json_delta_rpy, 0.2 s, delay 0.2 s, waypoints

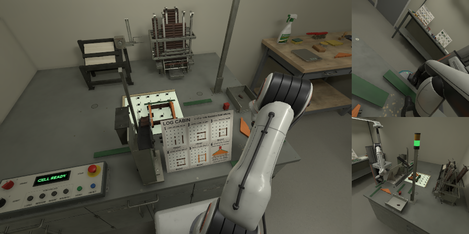R 371 -363 832, 1 15 -99, -100 -3 -2, 25, tips 23 34 154, 23 99 157, 9 62 105, -14 57 94, -30 56 84. Base. Head -12 47. Camera 19 138 1642, 67 -14 -73, -21 -98 0

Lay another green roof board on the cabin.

{"arm": {"position": {"x": -9.7, "y": -3.2, "z": -0.9}, "rotation": {"roll": -1.2, "pitch": 1.1, "yaw": -2.6}, "thumb": {"thumb_x": 0.6, "thumb_y": 0.0, "thumb_z": 0.1}, "index": {"index_x": -0.1, "index_y": -0.1, "index_z": -0.1}, "middle": {"middle_x": 0.0, "middle_y": 0.0, "middle_z": -0.8}, "ring": {"ring_x": 0.0, "ring_y": -0.3, "ring_z": 0.3}, "little": {"little_x": 0.0, "little_y": 0.1, "little_z": -0.4}}, "base": {"forward": 0.0, "left": 0.2, "turn_left": 0.0}, "head": {"pan": 0.1, "tilt": -0.1}}
